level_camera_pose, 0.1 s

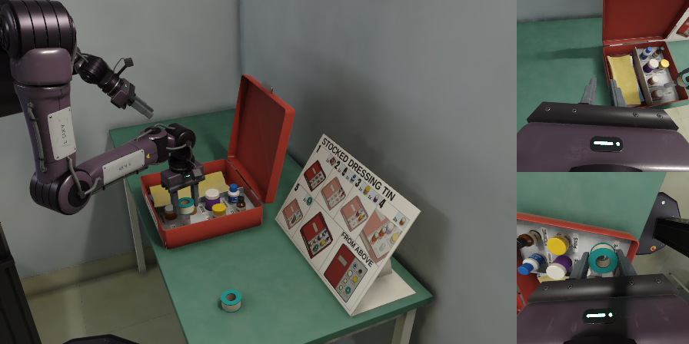R -204 755 1096, 0 100 0, -78 0 -63, 49. L -350 605 1404, 69 71 12, 18 0 -98, 24. Base. Camera 868, 0 51 86, 100 0 0
R449689524500600500422500437049 L412651601569571512518500402024 B500500500

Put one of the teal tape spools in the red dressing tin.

R449691527500600500422500437039 L413651601
